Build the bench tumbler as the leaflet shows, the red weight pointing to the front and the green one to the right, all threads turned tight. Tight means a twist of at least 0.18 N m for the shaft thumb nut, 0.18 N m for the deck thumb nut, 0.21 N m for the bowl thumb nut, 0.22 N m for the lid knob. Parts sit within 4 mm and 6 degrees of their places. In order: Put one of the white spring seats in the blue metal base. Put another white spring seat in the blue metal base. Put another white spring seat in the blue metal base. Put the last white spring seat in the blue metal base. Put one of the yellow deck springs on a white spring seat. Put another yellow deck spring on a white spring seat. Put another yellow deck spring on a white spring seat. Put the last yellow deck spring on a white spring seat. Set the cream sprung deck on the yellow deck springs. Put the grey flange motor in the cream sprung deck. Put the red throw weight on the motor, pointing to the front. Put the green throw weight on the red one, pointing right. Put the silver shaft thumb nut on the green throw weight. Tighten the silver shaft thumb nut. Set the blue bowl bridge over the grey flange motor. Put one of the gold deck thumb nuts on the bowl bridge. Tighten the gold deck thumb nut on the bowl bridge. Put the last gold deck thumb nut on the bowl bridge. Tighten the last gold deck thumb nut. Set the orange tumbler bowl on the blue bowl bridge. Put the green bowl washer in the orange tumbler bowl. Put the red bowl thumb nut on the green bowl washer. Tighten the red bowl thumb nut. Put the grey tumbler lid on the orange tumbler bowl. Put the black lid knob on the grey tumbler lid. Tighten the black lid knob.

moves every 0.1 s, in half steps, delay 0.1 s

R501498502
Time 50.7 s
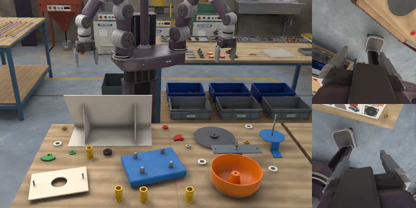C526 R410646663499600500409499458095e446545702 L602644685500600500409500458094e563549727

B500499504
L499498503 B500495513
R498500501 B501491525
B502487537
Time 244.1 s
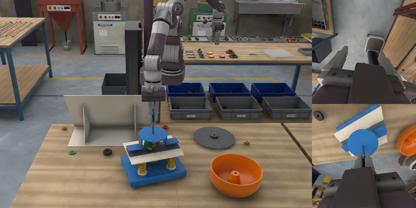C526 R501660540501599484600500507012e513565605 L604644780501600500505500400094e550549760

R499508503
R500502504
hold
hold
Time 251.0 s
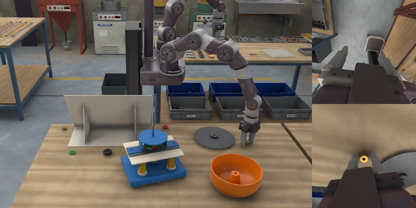C526 R622723593500600500409500458026e587609615 L604644780501600500505500400094e550549760

hold
R496494500
R489474498500498500500
R480452491500492500500
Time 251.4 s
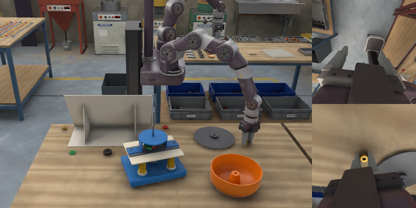C526 R621722593500600500410500457025e587609615 L604644780500600500505500400094e550549760

R458442482500484500500
R435440472500476500500
R425440467500472500500
R421444465501470502500
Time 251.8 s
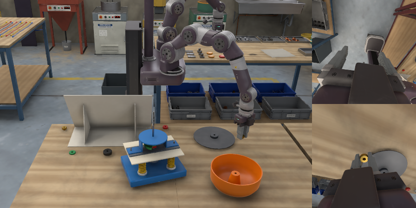C526 R611710588501600499417501445025e581597613 L604644781500600500505500400094e550549759

R419448462501468502500
R417450463499468503500
R417452463499468503500
R416454461499466503500
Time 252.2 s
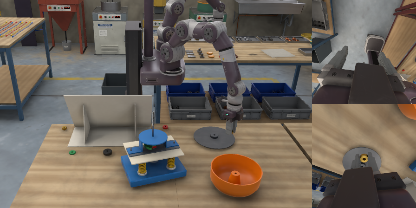C526 R593698580501600500432500427025e568585609 L604644780500600500505500400094e550549760

R414456462500466500500
R414458462500466500500
R413460460499466503500
R412462459499466503500
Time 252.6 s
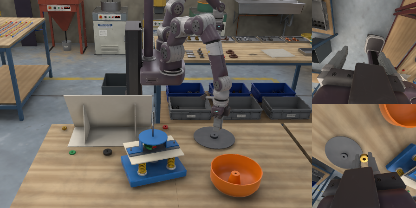C526 R575689571501600500453500411025e555576606 L604644780501600500505500400094e550549760

R410466460499466503500
R409470458498466501500
R409472458498464501500
R409474458499464503500
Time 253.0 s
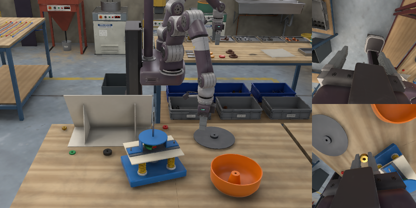C526 R555682562500600500478500402025e543571603 L604644780501600500505500400094e550549760

R408476456499464503500
R408480456500466500500
R412488459500466500500
R420494463499468503500
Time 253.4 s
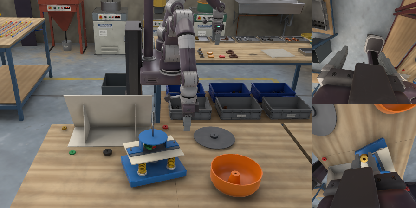C526 R535678552500600500505500400025e532571600 L604644780501600500505500400094e550549760

R442508475499478503500
R465518486498488501500
R484518494498494501500
R494512499
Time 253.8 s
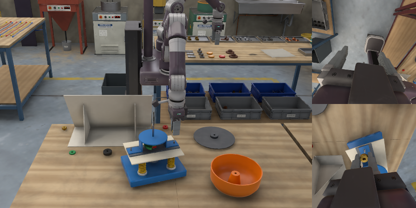C526 R525680547499600500519500402025e525574596 L604644780501600500505500400094e550549760

R498506501
R498502501
R498500501
hold
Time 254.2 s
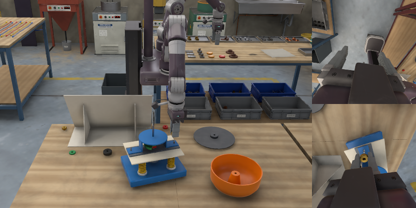C526 R524682547499600500520500402025e525575595 L604644780501600500505500400094e550549760

hold
R499498503
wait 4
R499498503
hold
hold
R502514503
R502530503498498501500
R500528500
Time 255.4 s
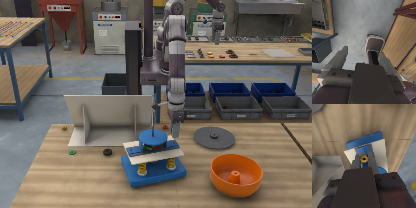C526 R524684547499600500520500402025e525576595 L604644780501600500505500400094e550549760

R498518501
R499508503
R499500503
hold
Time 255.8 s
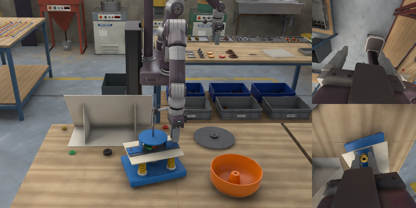C526 R525689547499600499521499402025e525579593 L604644780501600500505500400094e550549760

hold
R499502503
R499508503
R499510503499500498500
R499508503499508498500
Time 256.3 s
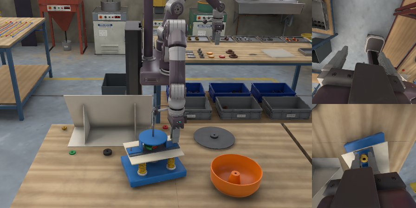C526 R525690547499600499521499402025e525580593 L604644780501600500505500400094e550549760

R499504503500548500500
R499502503500590500500
R499500503500606500500
R499500503500610500500
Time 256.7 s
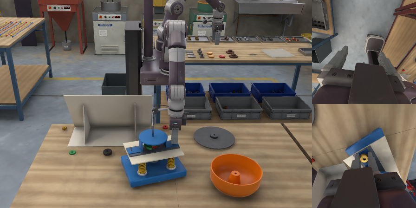C526 R525691547499600499485499401025e525581592 L604644780501600500505500400094e550549760

R499500503500610500500
R500500504500610500500
R500500504500610500500
R500500504500610500500
